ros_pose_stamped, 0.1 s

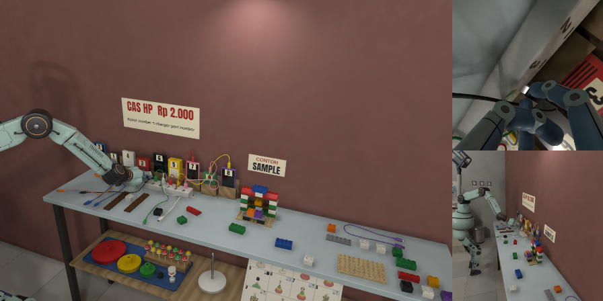R 499 -569 45, 84 -23 -49, 50 0 86, 20, tips 0 28 102, 11 5 145, -13 5 146. Base. Camera -866 -1158 829, 91 13 -39, 15 -99 4
pose: {position: {x: 0.4987, y: -0.5693, z: 0.0454}, orientation: {x: 0.649, y: 0.570, z: 0.280, w: 0.420}}
gripper: {position: 0.0205}
thumb: {thumb_x: 0.0000, thumb_y: 0.0282, thumb_z: 0.1025}
index: {index_x: 0.0111, index_y: 0.0052, index_z: 0.1454}
middle: {middle_x: -0.0132, middle_y: 0.0053, middle_z: 0.1462}
base: {forward: 0.0000, left: 0.0000, turn_left: 0.000}

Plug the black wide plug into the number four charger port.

pose: {position: {x: 0.4972, y: -0.5684, z: 0.0478}, orientation: {x: 0.688, y: 0.580, z: 0.247, w: 0.359}}
gripper: {position: 0.0057}
thumb: {thumb_x: 0.0000, thumb_y: 0.0284, thumb_z: 0.1021}
index: {index_x: 0.0021, index_y: 0.0026, index_z: 0.1409}
middle: {middle_x: -0.0029, middle_y: 0.0022, middle_z: 0.1413}
base: {forward: -0.0001, left: -0.0001, turn_left: 0.000}
